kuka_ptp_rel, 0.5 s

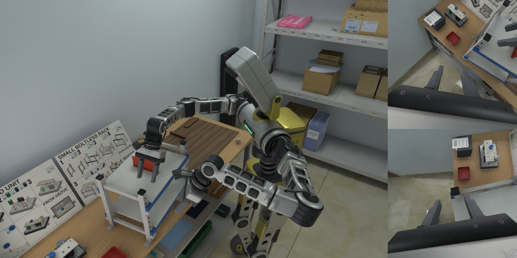R joints 96 1 -77 58 -97 75 8, 584 92 1162, 33 38 -87, 76 -65 0, 54. L joints 115 69 -96 110 -88 72 23, 491 281 1183, 51 -18 -84, -34 -94 0, 43. Torso joints 485. Base. Camera 594 955 1943, -20 -81 -55, -97 26 -3

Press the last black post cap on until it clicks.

R: PTP_REL {A1 4.22, A2 8.55, A3 2.59, A4 22.91, A5 2.06, A6 6.38, A7 15.68}
R: GRIP(69.4)
L: PTP_REL {A1 -0.03, A2 -0.04, A3 -0.02, A4 -0.08, A5 0.01, A6 -0.03, A7 -0.04}
